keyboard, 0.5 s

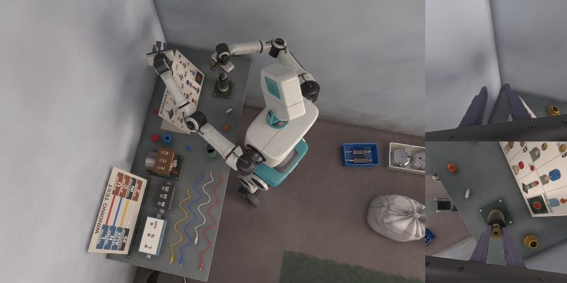R -14 1720 906, 0 100 0, -68 0 73, 24. L -342 1497 961, -18 59 79, 97 0 23, 41. Base. Camera 1912, -4 96 28, 100 4 0

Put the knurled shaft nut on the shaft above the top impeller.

R> a1 f17 x24
